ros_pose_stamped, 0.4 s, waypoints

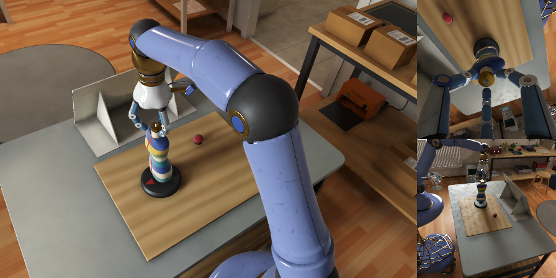R 544 -117 266, 0 0 -100, -25 97 0, 40, tips 0 -28 146, 25 14 147, -24 14 146. Base. Camera 115 278 861, 37 -56 -74, -79 -61 6
pose: {position: {x: 0.5439, y: -0.1169, z: 0.2659}, orientation: {x: 0.127, y: -0.992, z: 0.000, w: 0.000}}
gripper: {position: 0.0396}
thumb: {thumb_x: 0.0000, thumb_y: -0.0275, thumb_z: 0.1460}
index: {index_x: 0.0246, index_y: 0.0141, index_z: 0.1466}
middle: {middle_x: -0.0236, middle_y: 0.0143, middle_z: 0.1462}
base: {forward: 0.0000, left: 0.0000, turn_left: 0.000}

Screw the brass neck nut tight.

pose: {position: {x: 0.5438, y: -0.1171, z: 0.2667}, orientation: {x: 0.482, y: -0.876, z: 0.001, w: 0.000}}
gripper: {position: 0.0146}
thumb: {thumb_x: 0.0000, thumb_y: -0.0148, thumb_z: 0.1461}
index: {index_x: 0.0117, index_y: 0.0071, index_z: 0.1467}
middle: {middle_x: -0.0124, middle_y: 0.0073, middle_z: 0.1463}
base: {forward: 0.0001, left: 0.0002, turn_left: 0.000}
